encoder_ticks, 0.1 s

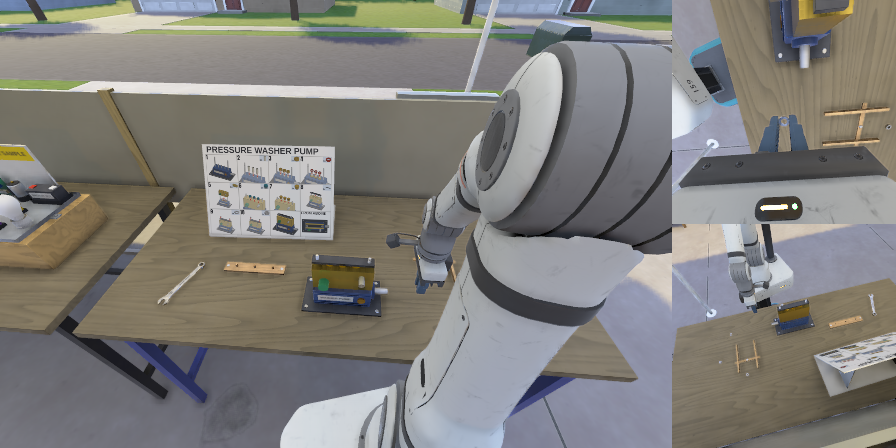R joints 26 3 138 -1 39 -100, 348 -140 145, 0 -1 -100, 97 -26 0, 14. Torso joints 465. Base. Camera 6 135 703, 73 -13 -67, -18 -98 0
2340,2082,3619,2040,2490,910,14,465,0,0,2048

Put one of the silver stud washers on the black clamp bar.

2235,2052,3582,2049,2559,1008,9,465,0,0,2048
